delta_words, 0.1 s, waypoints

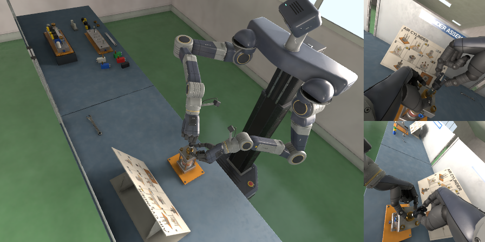R 145 876 635, 0 100 0, -2 0 -100, 5, tips 17 32 124, 17 59 125, 6 45 63, -10 43 55, -22 42 51. L 165 937 626, -81 42 41, 45 -1 89, 19, tips 15 -23 124, 15 -70 125, 6 -43 74, -10 -40 66, -22 -39 59. Base. Camera 1122, 9 76 65, 99 -11 0

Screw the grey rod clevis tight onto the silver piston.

R down 2 cw 1 close 5t502516495i502484494m500500500r500500500l501498501 L left 15 down 1 away 7 tipaway 0 close 1t500500500i500500500m500500500r500500500l500500500 B500500500
